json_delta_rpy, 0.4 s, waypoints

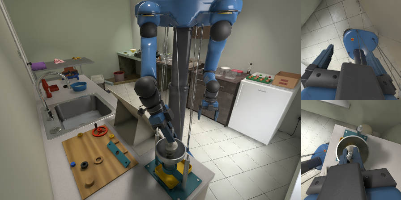R 642 -8 244, 9 47 -88, 98 -20 0, 15. L 226 205 77, 10 0 -99, 0 -100 0, 94. Base. Camera 1078 6 634, -87 -19 -46, -21 98 -2

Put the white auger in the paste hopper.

{"right": {"position": {"x": -0.1, "y": -0.3, "z": -29.8}, "rotation": {"roll": 0.0, "pitch": 0.0, "yaw": -0.1}, "grip": 0.10}, "base": {"forward": -0.1, "left": -0.1, "turn_left": 0.0}}
